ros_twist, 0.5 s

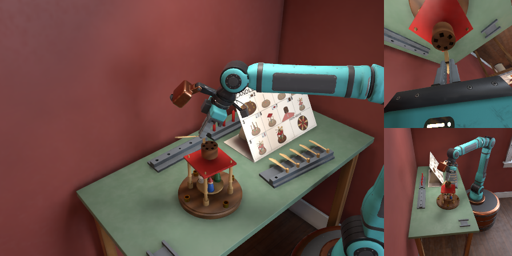R 533 355 286, 30 35 -89, -75 66 0, 8. Camera -178 1022 961, 63 -55 -56, -68 -74 -4

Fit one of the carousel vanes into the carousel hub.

twist: {linear: {x: 0.000, y: -0.002, z: -0.006}, angular: {x: 0.00, y: 0.00, z: 0.00}}
gripper: {position: 0.000}
